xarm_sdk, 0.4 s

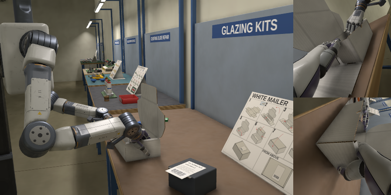R 444 -300 27, 57 -12 -81, 21 98 1, 5, tips 15 42 123, 20 62 124, 4 63 124, -13 63 121, -27 64 109. L 449 -34 6, 6 -59 -81, -32 75 -58, 26, tips 49 -106 74, 26 -141 100, 4 -153 102, -18 -145 97, -40 -123 86. Base. Camera -102 -1285 480, 48 86 -18, 87 -49 -3
right.set_servo_cartesian([444.0, -299.5, 27.3, 179.4, 35.9, 167.5])
right.set_gripper_position(47)
right.move_thumb(14.8, 42.2, 122.8)
right.move_index(20.5, 61.9, 123.9)
right.move_middle(3.8, 63.0, 123.7)
right.move_ring(-12.8, 62.9, 120.7)
right.move_little(-27.4, 64.3, 109.1)
left.set_servo_cartesian([449.3, -33.6, 6.2, -144.4, -8.2, -163.0])
left.set_gripper_position(234)
left.move_thumb(48.7, -105.8, 74.1)
left.move_index(26.5, -141.4, 99.7)
left.move_middle(4.5, -152.9, 101.6)
left.move_ring(-17.7, -144.9, 97.3)
left.move_little(-39.8, -122.6, 85.6)
base.move(0.0, 0.0, 0.0)

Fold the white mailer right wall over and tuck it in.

right.set_servo_cartesian([444.8, -296.5, 16.7, 178.6, 36.0, 167.3])
right.set_gripper_position(0)
right.move_thumb(18.8, 61.4, 113.8)
right.move_index(20.7, 54.5, 121.9)
right.move_middle(4.6, 60.5, 122.7)
right.move_ring(-12.1, 58.4, 119.3)
right.move_little(-27.6, 63.7, 109.0)
left.set_servo_cartesian([448.1, -32.1, -5.1, -146.2, -9.3, -162.9])
left.set_gripper_position(255)
left.move_thumb(51.1, -103.3, 76.9)
left.move_index(27.1, -143.5, 96.7)
left.move_middle(4.4, -152.9, 101.5)
left.move_ring(-19.7, -135.3, 107.1)
left.move_little(-40.2, -121.8, 86.2)
